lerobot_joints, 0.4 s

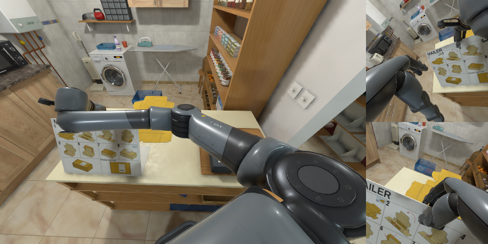R joints 77 8 -64 68 36 -83 109, 668 162 1101, 11 35 -93, 87 -48 -8, 17, tips 17 28 124, 25 61 125, 6 62 125, -14 63 121. L joints 11 67 24 136 72 -103 37, 456 346 1249, 0 0 -100, -100 0 0, 96, tips 17 13 122, 29 -106 123, 6 -107 125, -18 -107 121. Torso joints 745. Base. Head -26 45. Camera 123 -35 1502, 63 -31 -71, -44 -90 0
{"right_j1.pos": 76.9, "right_j2.pos": 7.9, "right_j3.pos": -63.8, "right_j4.pos": 68.4, "right_j5.pos": 35.8, "right_j6.pos": -82.8, "right_j7.pos": 109.1, "right_grip.pos": 18, "right_thumb_x.pos": 17.2, "right_thumb_y.pos": 28.1, "right_thumb_z.pos": 123.9, "right_index_x.pos": 24.8, "right_index_y.pos": 61.4, "right_index_z.pos": 125.1, "right_middle_x.pos": 5.6, "right_middle_y.pos": 62.3, "right_middle_z.pos": 124.7, "right_ring_x.pos": -14.0, "right_ring_y.pos": 63.2, "right_ring_z.pos": 121.2, "left_j1.pos": 11.2, "left_j2.pos": 67.4, "left_j3.pos": 24.4, "left_j4.pos": 135.9, "left_j5.pos": 71.7, "left_j6.pos": -102.8, "left_j7.pos": 36.9, "left_grip.pos": 100, "left_thumb_x.pos": 16.8, "left_thumb_y.pos": 12.6, "left_thumb_z.pos": 122.0, "left_index_x.pos": 29.1, "left_index_y.pos": -106.0, "left_index_z.pos": 123.5, "left_middle_x.pos": 5.6, "left_middle_y.pos": -106.9, "left_middle_z.pos": 124.6, "left_ring_x.pos": -18.0, "left_ring_y.pos": -107.0, "left_ring_z.pos": 121.0, "t1.pos": 745.3, "forward.pos": 0.0, "left.pos": 0.0, "turn_left.pos": 0.0, "pan.pos": -26.1, "tilt.pos": 45.1}

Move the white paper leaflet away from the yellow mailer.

{"right_j1.pos": 76.9, "right_j2.pos": 7.9, "right_j3.pos": -63.8, "right_j4.pos": 68.4, "right_j5.pos": 35.8, "right_j6.pos": -82.8, "right_j7.pos": 109.2, "right_grip.pos": 4, "right_thumb_x.pos": 17.3, "right_thumb_y.pos": 37.1, "right_thumb_z.pos": 123.9, "right_index_x.pos": 24.7, "right_index_y.pos": 59.3, "right_index_z.pos": 124.4, "right_middle_x.pos": 5.6, "right_middle_y.pos": 54.1, "right_middle_z.pos": 124.8, "right_ring_x.pos": -12.7, "right_ring_y.pos": 54.1, "right_ring_z.pos": 121.2, "left_j1.pos": 11.2, "left_j2.pos": 67.4, "left_j3.pos": 24.5, "left_j4.pos": 136.0, "left_j5.pos": 71.7, "left_j6.pos": -102.9, "left_j7.pos": 36.9, "left_grip.pos": 100, "left_thumb_x.pos": 16.8, "left_thumb_y.pos": 12.6, "left_thumb_z.pos": 122.0, "left_index_x.pos": 29.1, "left_index_y.pos": -106.0, "left_index_z.pos": 123.5, "left_middle_x.pos": 5.6, "left_middle_y.pos": -106.9, "left_middle_z.pos": 124.6, "left_ring_x.pos": -18.0, "left_ring_y.pos": -107.0, "left_ring_z.pos": 121.0, "t1.pos": 745.3, "forward.pos": -0.1, "left.pos": 0.0, "turn_left.pos": 0.0, "pan.pos": -25.9, "tilt.pos": 45.1}
